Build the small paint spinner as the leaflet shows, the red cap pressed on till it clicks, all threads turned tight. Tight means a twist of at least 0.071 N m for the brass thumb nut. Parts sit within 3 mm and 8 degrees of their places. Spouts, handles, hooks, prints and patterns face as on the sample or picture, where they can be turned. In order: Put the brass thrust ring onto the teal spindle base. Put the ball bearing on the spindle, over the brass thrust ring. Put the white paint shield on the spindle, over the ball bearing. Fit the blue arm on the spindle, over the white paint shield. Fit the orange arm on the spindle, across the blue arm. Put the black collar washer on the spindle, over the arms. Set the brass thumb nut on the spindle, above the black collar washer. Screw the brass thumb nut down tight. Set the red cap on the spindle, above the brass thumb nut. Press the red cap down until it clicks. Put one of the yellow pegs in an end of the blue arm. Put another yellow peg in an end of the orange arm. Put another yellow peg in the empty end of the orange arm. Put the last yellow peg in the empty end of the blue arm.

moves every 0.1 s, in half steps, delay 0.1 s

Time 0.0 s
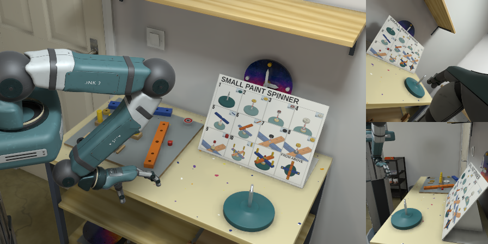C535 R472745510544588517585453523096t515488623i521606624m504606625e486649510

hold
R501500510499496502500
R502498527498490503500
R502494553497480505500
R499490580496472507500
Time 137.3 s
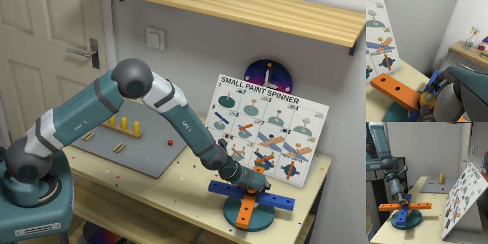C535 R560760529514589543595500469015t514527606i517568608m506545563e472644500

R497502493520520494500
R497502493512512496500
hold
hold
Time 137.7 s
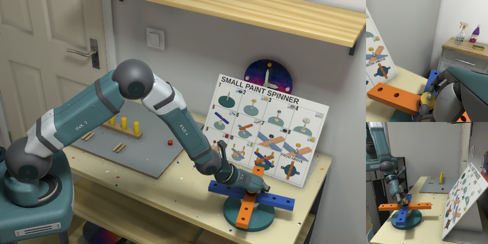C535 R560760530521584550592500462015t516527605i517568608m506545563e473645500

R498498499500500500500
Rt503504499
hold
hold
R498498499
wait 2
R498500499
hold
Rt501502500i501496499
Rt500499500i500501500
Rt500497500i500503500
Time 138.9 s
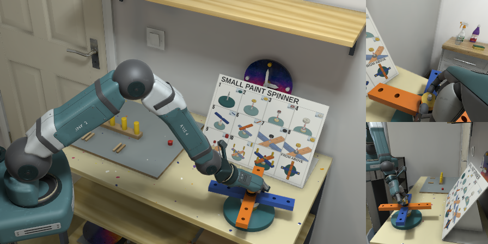C535 R560760530521584550592500462015t518527605i517568608m506545563e473645500

Rt499495502i499504500
Rt499496500i499503500
hold
Rm500499502
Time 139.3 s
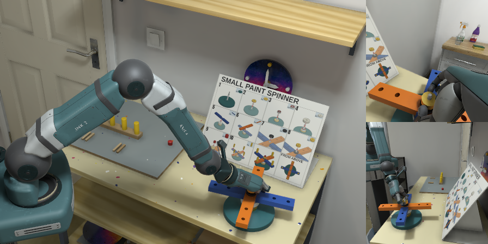C535 R560760530521584550592500462022t517522606i516572608m506545563e473645500

Rt500499500i500501499m500499506
R499486497m500498507
R499466494500502500500m500499507
R481456514497494501500t500500501m500500506
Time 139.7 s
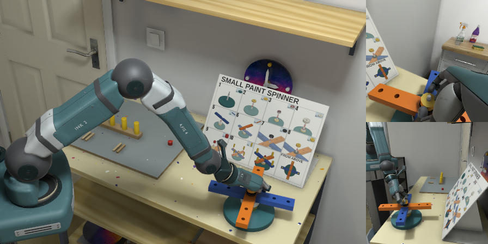C535 R560757529521584550592500461022t517521606i517573607m506543570e471642500

R459460550489480502500
R444472578483468501500i500499500
R437486588481464500500m500500501
R437494588484464499500
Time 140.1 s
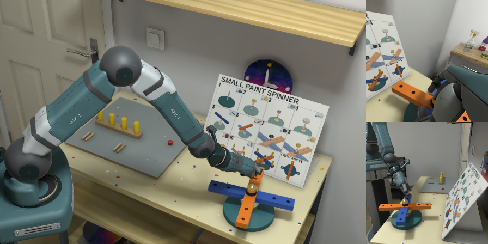C535 R549751542512589544598497479022t517521607i517572607m506544574e464636504

R436500587484464499500
R436502590484464499500
R436506590484462499500
R437508588485462498500
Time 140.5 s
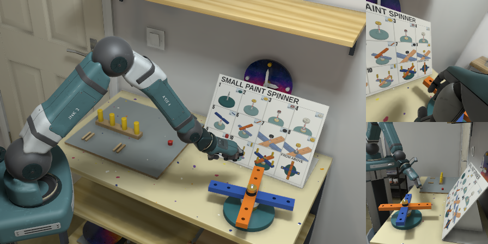C535 R536751559502594535600495506021t517521607i517572607m506543574e459634512

R436508587485464498500
R436510587485464498500
R436512587485462498500
R436516587486462496500
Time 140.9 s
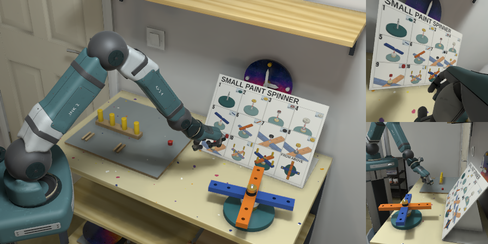C535 R523754576496597523594496533021t517521607i517572607m506543574e455635520

R437516585487464494500
R437518585487464494500
R435522584487462494500
R435528584487462494500
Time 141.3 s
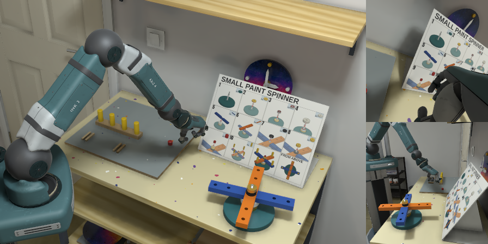C535 R510758593496599512582496557021t517521607i517572607m506543574e451638529

R435534584487464494500
R436544583487464494500
R437554581490466494500
R451558563492474495500
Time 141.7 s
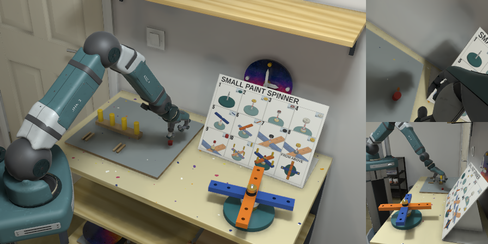C535 R498767609498600502564499577021t517521607i517572607m506543574e448646540

R468554539495484497500
R485538516
R494518506501498498500
hold
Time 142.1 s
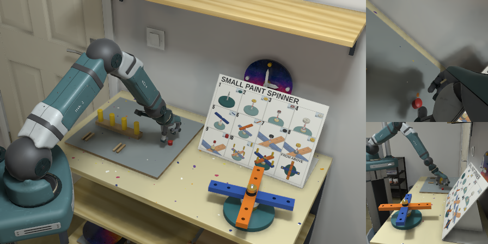C535 R494775614500600500558500581021t517521607i517572607m506543574e448653545

hold
R498500499t500501500i500499500
R500514500t500505500i500495500
R500528500
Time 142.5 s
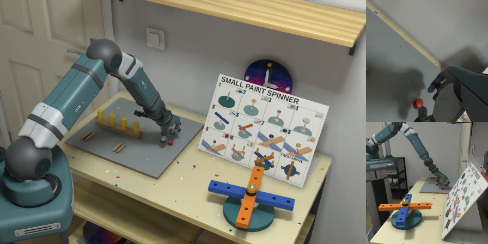C535 R493776615500600500558500581019t517523607i517571607m506543574e449653545

R500536500i500496500
R500534500t500499500i500499500
R501522498t500501499i500497499m500500498
Rt500498500i500499500m500500501
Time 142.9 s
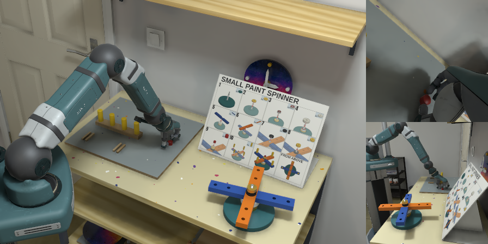C535 R493783615500600500558500581015t517525607i517567607m506543574e450658547

Rt500502499i500496499m500500499
Rt501501500i500501500m500500501
Rt501505500i501496501
Ri500496501
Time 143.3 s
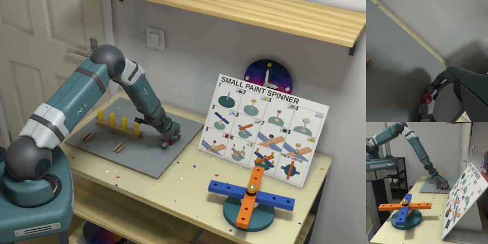C535 R493783614500600500558500581012t517527606i518565607m506543574e450658547

Rt500504500
Rt500503500i500495500
Rt500499500i500499500
Rt500500499i501497498m500500499
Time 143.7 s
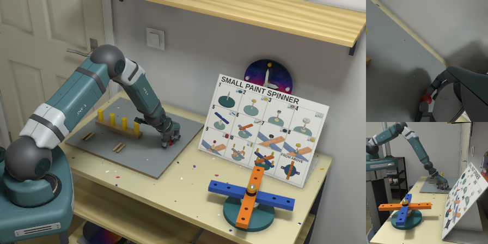C535 R493783614500600500558500581007t518530607i518561609m506543574e450658547

Rt500503498i501496497m500500497
Rt500505498i501495497
Rm500500497
Rt501505498i501494498m500500497
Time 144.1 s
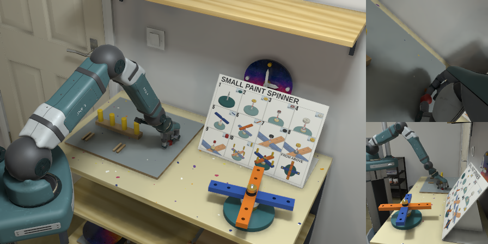C535 R493783614500600500558500581006t518531606i518561607m506543571e450658547

R500496500m500500497
R500484500m500500497
R502466497
R513444482500504500500t500504498i501493497m500500497
